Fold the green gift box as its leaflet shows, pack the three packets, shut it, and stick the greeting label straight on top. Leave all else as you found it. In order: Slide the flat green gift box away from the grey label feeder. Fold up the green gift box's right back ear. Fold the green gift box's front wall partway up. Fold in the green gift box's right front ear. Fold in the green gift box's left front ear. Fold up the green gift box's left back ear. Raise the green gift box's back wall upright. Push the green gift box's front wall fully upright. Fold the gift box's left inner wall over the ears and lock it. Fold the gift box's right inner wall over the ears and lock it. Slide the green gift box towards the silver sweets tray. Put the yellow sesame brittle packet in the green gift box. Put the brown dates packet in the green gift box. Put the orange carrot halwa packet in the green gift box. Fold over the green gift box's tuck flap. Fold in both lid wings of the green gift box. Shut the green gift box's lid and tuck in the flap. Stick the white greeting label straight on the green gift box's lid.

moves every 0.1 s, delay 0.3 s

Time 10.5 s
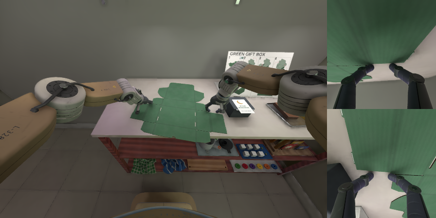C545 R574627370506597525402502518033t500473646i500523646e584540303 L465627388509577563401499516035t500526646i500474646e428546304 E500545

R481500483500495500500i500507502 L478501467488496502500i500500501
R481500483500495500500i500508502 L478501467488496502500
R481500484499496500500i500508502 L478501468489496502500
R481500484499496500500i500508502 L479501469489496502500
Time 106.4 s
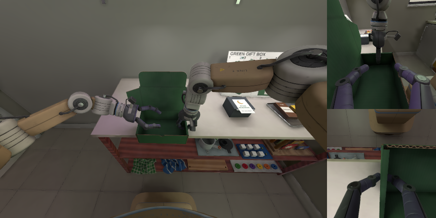C546 R528621334500600509400500503003t500492644i500512645e572531303 L487596329594534498497502400060t500539647i500462646e384566284 E500545

R537498511501499500500 L450488490505502507500
R537498510 L450489490505501507500
R537499508 L450489491505501508500
R538499507500500499500 L450488491505502508500
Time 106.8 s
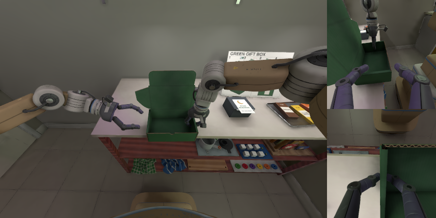C546 R541621339500600509400500502003t500492644i500512645e582531302 L465593326591542499495508400060t500539647i500462646e372557275 E500545

R537499506e518496494 L454489491504502507500
R538499505 L459490492503501506500
R538499503 L469492493503501505500
R538499502 L484495496
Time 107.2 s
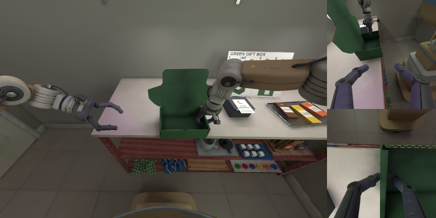C545 R556621343500600509400500501003t500492644i500512645e592530300 L444589322586552501492515401060t500539647i500462646e365549266 E500545

R538499501
R538499500 L501499499
R539499500
R537498500
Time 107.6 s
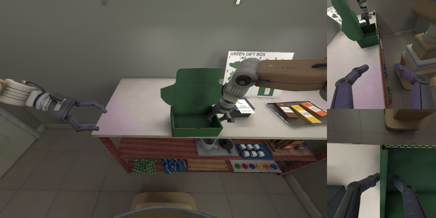C545 R572621345500600509400500501003t500492644i500512645e600530296 L433587320583556502491518402060t500539647i500462646e363546263 E500545

R533498500
R526499499
R518499499
R509499499
